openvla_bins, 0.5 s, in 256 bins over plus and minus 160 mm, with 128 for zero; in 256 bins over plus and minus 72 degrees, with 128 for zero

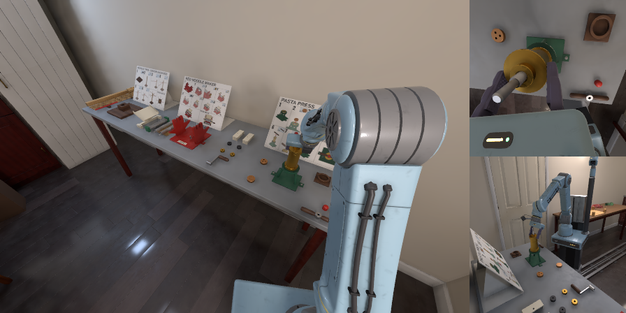R 287 -28 710, 15 36 92, 96 18 -23, 58. Base. Camera 641, 0 -76 -65

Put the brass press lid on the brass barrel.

121 134 121 128 167 161 172 128 128 128
